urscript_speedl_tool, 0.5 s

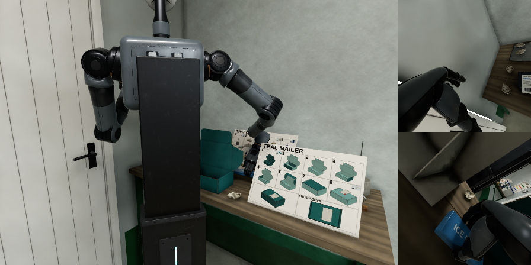R 288 436 1123, -22 96 17, -56 2 -83, 52, tips 16 5 124, 26 74 124, 6 73 124, -14 42 56. L -395 59 1185, 0 100 0, 26 0 -97, 96, tips 17 13 122, 29 -106 123, 6 -107 125, -18 -107 121. Base. Camera 501, 0 18 98, 100 1 0

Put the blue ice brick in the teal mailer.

speedl(in_tool([-0.092, -0.032, -0.051, 0.01, 0.05, 0.14]), a=5) # right
rq_move(157) # right
set_thumb([0.000, 0.000, 0.000]) # right
set_index([0.000, 0.000, 0.000]) # right
set_middle([0.000, 0.000, 0.000]) # right
set_ring([0.000, 0.000, 0.000]) # right
speedl(in_tool([0.000, 0.000, 0.000, 0.00, 0.00, 0.00]), a=5) # left
rq_move(0) # left
set_thumb([0.000, 0.000, 0.000]) # left
set_index([0.000, 0.000, 0.000]) # left
set_middle([0.000, 0.000, 0.000]) # left
set_ring([0.000, 0.000, 0.000]) # left
set_base([0.000, 0.000, 0.000])
